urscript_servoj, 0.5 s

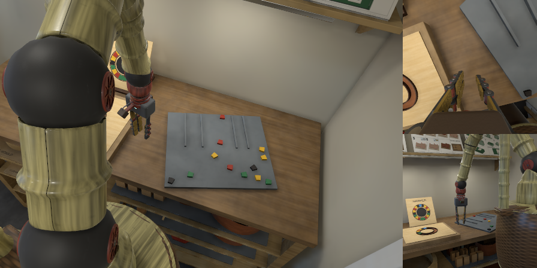R joints -28 31 33 92 3 22 29, 506 265 953, 0 2 -100, -5 -100 -2, 32. Torso joints 415. Base. Camera -10 -185 1768, 60 24 -76, 49 -86 11
servoj([-0.4963, 0.5392, 0.5833, 1.6141, 0.0483, 0.3901, 0.5058])
rq_move(193)
set_torso([0.415])
set_base([0.000, 0.000, 0.0000])

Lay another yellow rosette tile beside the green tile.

servoj([-0.2113, 0.5018, 0.6101, 1.6617, 0.0188, 0.3568, 0.5858])
